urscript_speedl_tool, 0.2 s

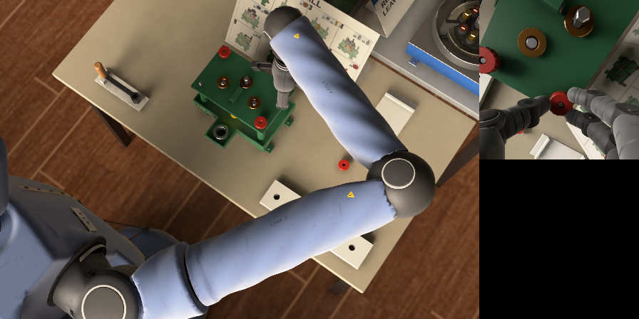R 45 1530 629, -1 100 0, 14 0 99, 20, tips 0 -22 176, 15 20 177, -15 19 176. Base. Camera 2509, -5 96 28, 100 5 0

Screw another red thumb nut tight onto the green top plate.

speedl(in_tool([0.001, -0.003, 0.002, 0.00, 0.00, 0.48]), a=5)
rq_move(247)
set_thumb([0.000, 0.000, 0.000])
set_index([0.000, 0.000, 0.000])
set_middle([0.000, 0.000, 0.000])
set_base([0.000, 0.000, 0.00])
